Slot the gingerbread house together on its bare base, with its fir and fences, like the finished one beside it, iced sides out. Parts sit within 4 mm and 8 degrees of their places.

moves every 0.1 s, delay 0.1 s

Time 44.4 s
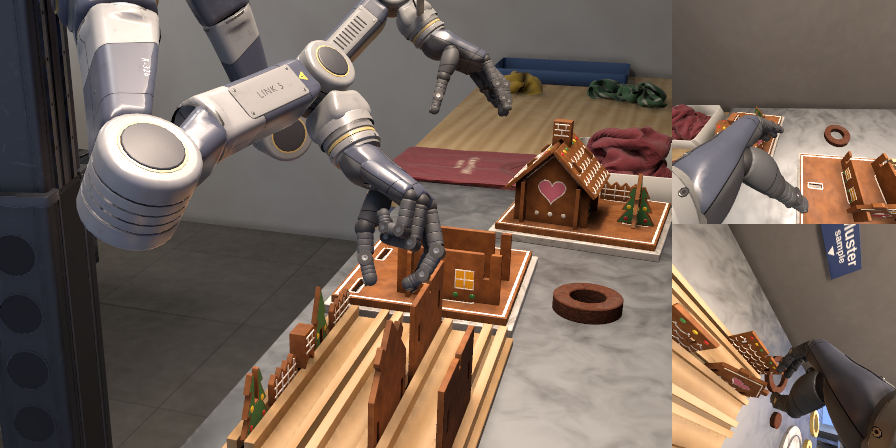C519 R512595470483586452594500466029t515525625i524568625m506569625r490540566l478539560e453558438 L554578611504586450400500493096t515512623i521394624m504394625r487393622l472396602e476589615

R498511496498500501500
R499505500
hold
hold
hold
Re494511506
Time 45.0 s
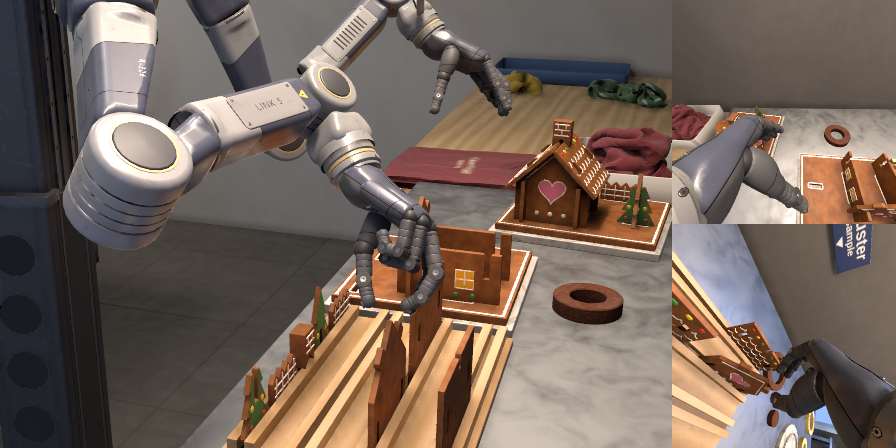C519 R511599467482585450594500466029t515525625i524568625m506569625r490540566l478539560e451558437 L554578611504586450400500493096t515512623i521394624m504394625r487393622l472396602e476588615

Re487524513
Re485528517
Re485528519
Re485527521
Re486525522
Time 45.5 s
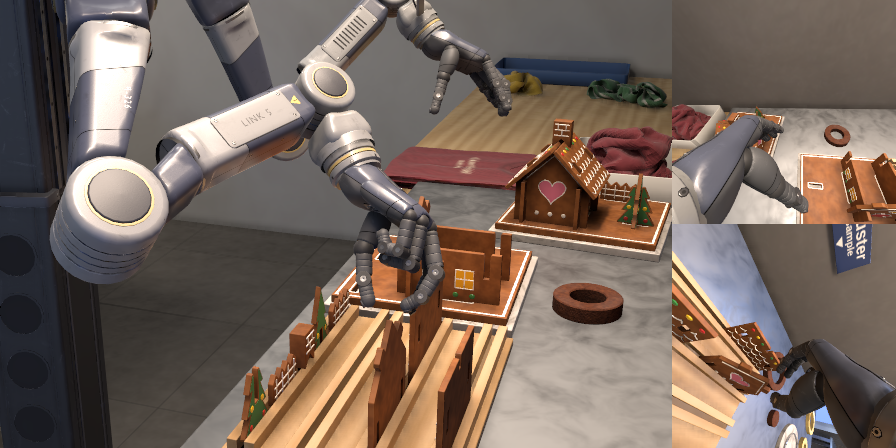C519 R511599467482585450594500466029t515525625i524568625m506569625r490540566l478539560e445569444 L554578611504586450400500493096t515512623i521394624m504394625r487393622l472396602e476588615

Re488522521
hold
R499500500
hold
hold
R499501500t500503500m500499500
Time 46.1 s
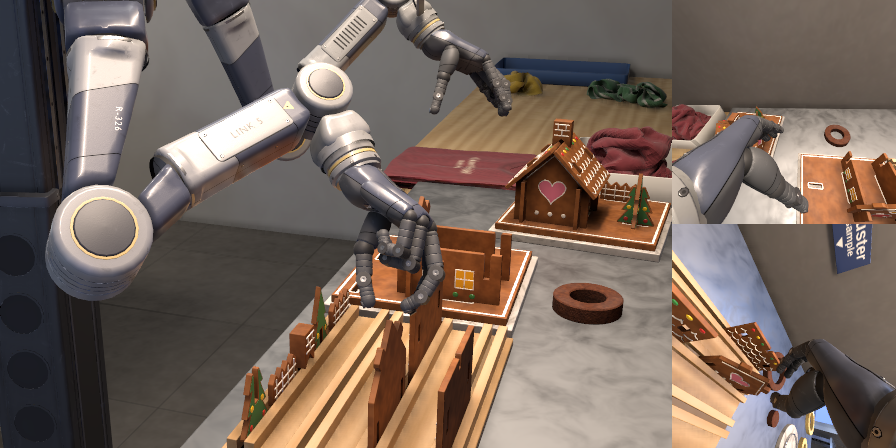C519 R511599467482585450594500466029t515525625i524568625m506569625r490540566l478539560e440578452 L554578612504586450400500493096t515512623i521394624m504394625r487393622l472396602e476588615

R499507501t500506500i500495500m500495500
R499513501500501499500
R499517500i500495500m500495500
R499518500t500505499i499499500m500498499
R499517500t500501500i500499500m500499500
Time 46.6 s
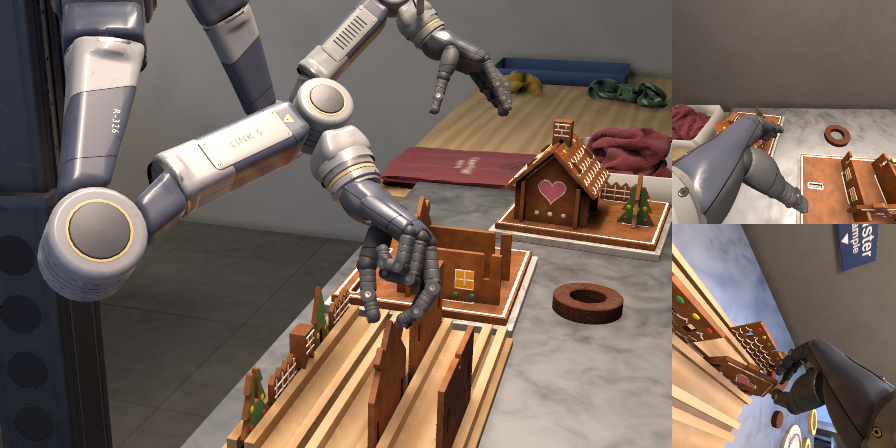C519 R511605467482585450594499465018t515530625i524564625m506564625r490540566l478539560e438578452 L554578612504586450400500493096t515512623i521394624m504394625r487393622l472396602e476588615

R499513500
R499507500
Rt500499500
hold
hold
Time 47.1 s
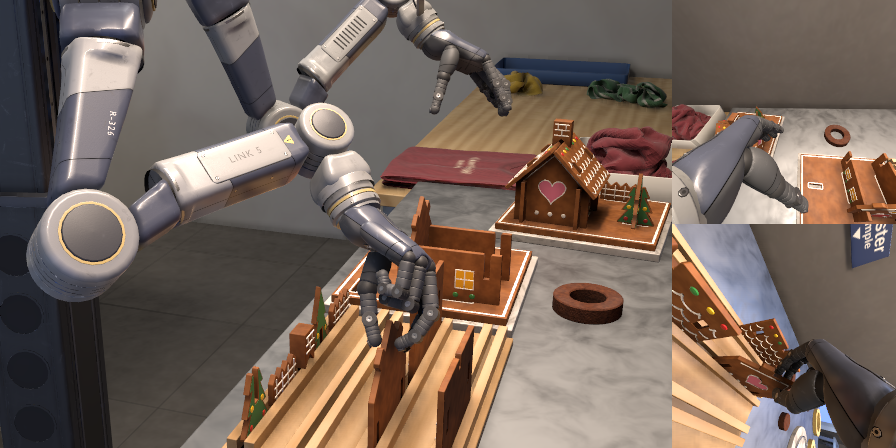C519 R511611467482585450594499466016t515531625i524563625m506563625r490540566l478539560e436579453 L554578611504586450400500493096t515512623i521394624m504394625r487393622l472396602e476588615

Rt502513497i498493498m499493497
hold
Rt501512498i498493498m499493497
Rt501511497i498493497m499493496
Rt501513496
Rt501516494i498493497
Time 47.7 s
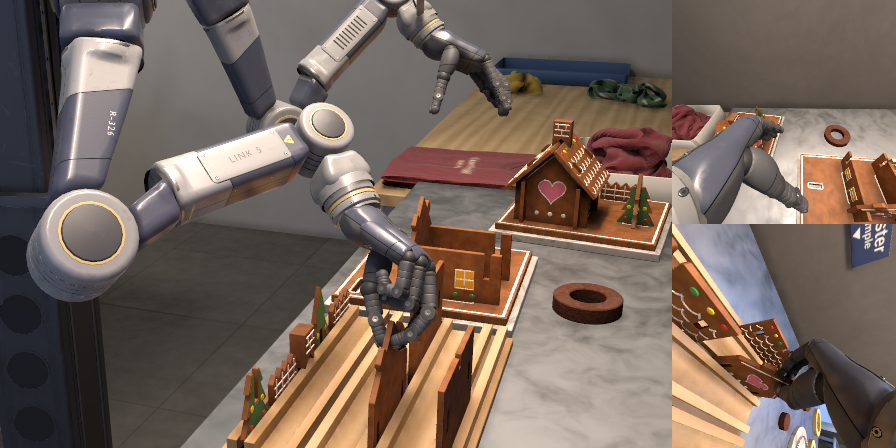C519 R511611467482585450594499466003t516539624i522557624m505558623r490540566l478539560e436579453 L554578611504586450400500493096t515512623i521394624m504394625r487393622l472396602e476588615

Ri499493497m500493496
Rt502515494
R499500500500500500500
hold
hold
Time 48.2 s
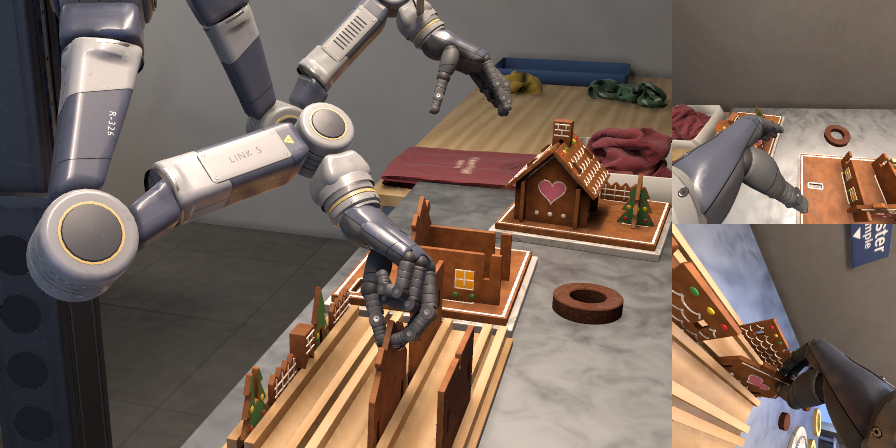C519 R511611467482585450594499466002t515540623i520557623m504558623r490540566l478539560e436579453 L554578611504586450400500493096t515512623i521394624m504394625r487393622l472396602e476588615

R499493501
R499487501
R499480500
R499473500500500500500
R500466502500498500500
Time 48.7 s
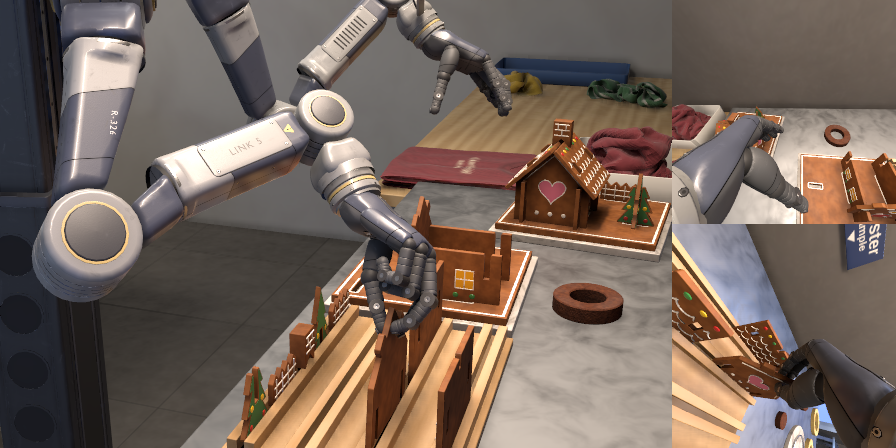C519 R511606467482585450594500466002t515540623i520558624m504557622r490540566l478539560e437579453 L554578611504586450400500493096t515512623i521394624m504394625r487393622l472396602e476588615

R501461504500496500500
R502458508500493500500
R503459512500490500500
R504466515499487500500
R505474516499485500500e519487493
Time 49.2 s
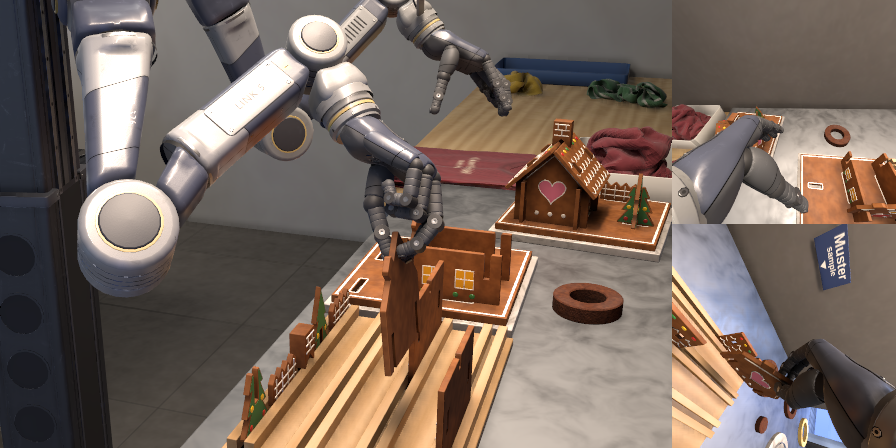C519 R513584471488585449597500476002t516540623i520558624m504556622r490540566l478539560e448576451 L554578611504586450400500493096t515512623i521394624m504394625r487393622l472396602e476588615

R505482514500485500500e512489494
R504488512500487500500
R502492509500491500500
R501495506500494500500
hold
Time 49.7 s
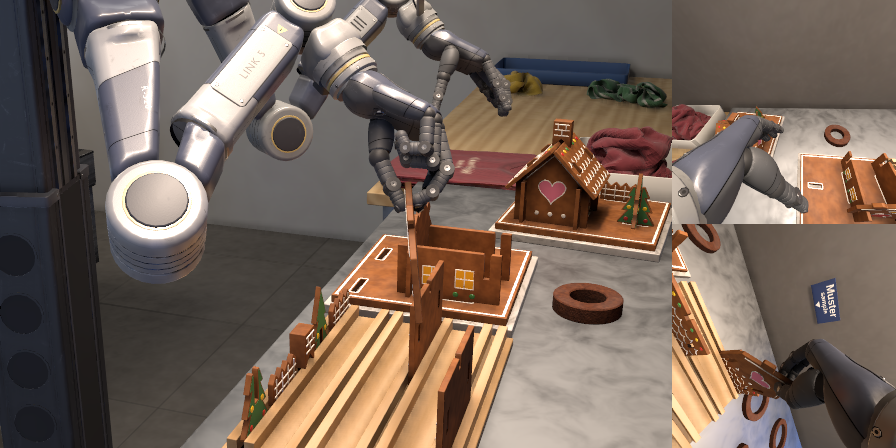C519 R516575478500585447600500501002t516540623i520558624m504556622r490540566l478539560e455571449 L554578611504586450400500493096t515512623i521394624m504394625r487393622l472396602e476588615

R500499501500499499500
hold
hold
R500499504500496500500
R502500509500492501500
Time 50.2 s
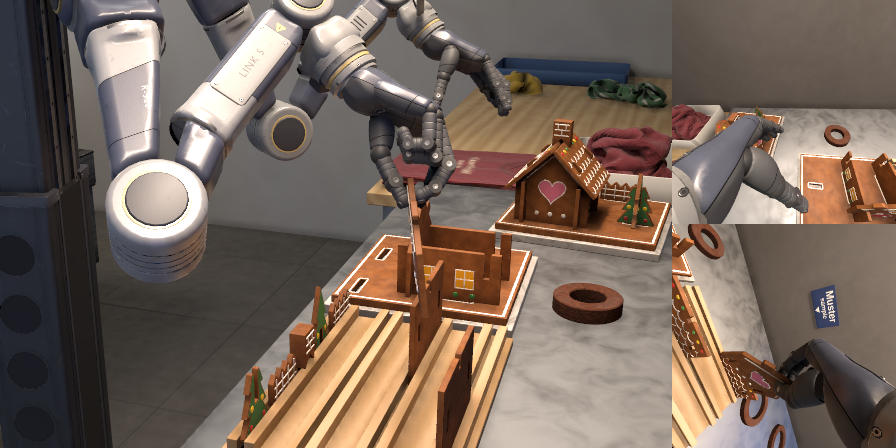C519 R517575479503585447600499504002t516540623i520558624m504556622r490540566l478539560e455571449 L554578611504586450400500493096t515512623i521394624m504394625r487393622l472396602e476588615

R504500513500488501500
R505500515500484500500
R505500516500482500500
R505500517500482501500
R506500517500482501500e498495494
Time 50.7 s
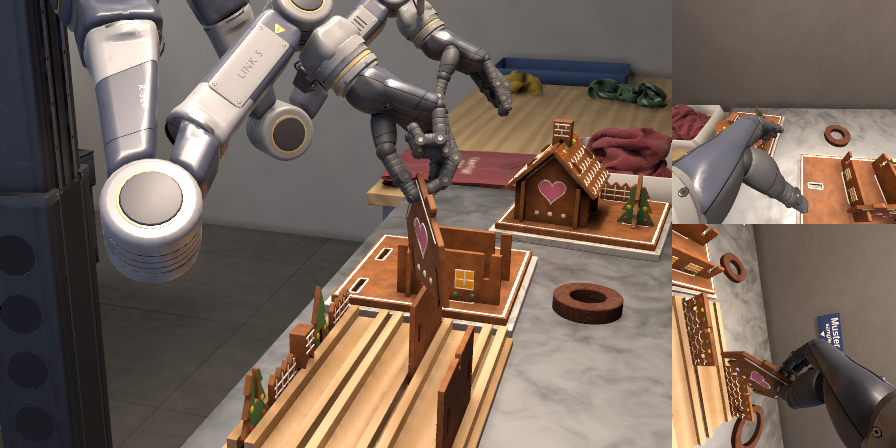C519 R521575486515585449596501528002t516540623i520558624m504556622r490540566l478539560e454571448 L554578612504586450400500493096t515512623i521394624m504394625r487393622l472396602e476588615

R506500516500482500500e497494494
R506500515500482500500
R506500515500482501500
R506500515501482501500
R506500516501482501500
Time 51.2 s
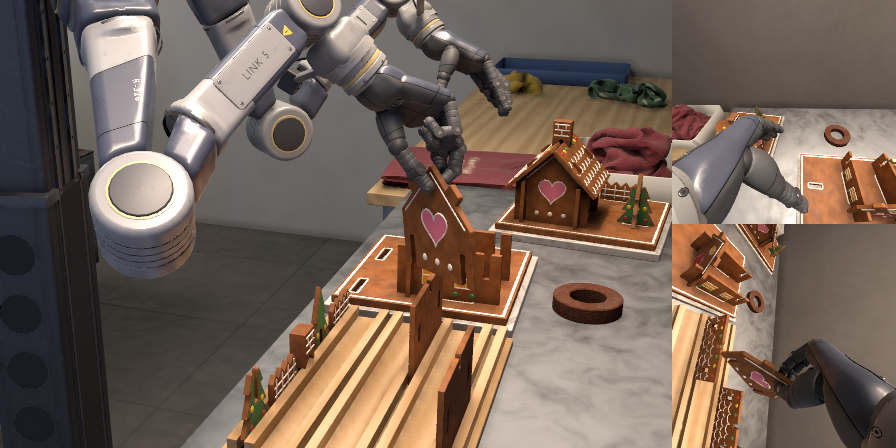C519 R525575495530585456580503560002t516540623i520558624m504556622r490540566l478539560e453568445 L554578611504586450400500493096t515512623i521394624m504394625r487393622l472396602e476588615

R506500515500482500500
R506500515500482500500
R506500515500482501500
R506500516500482501500
R506500516500482500500
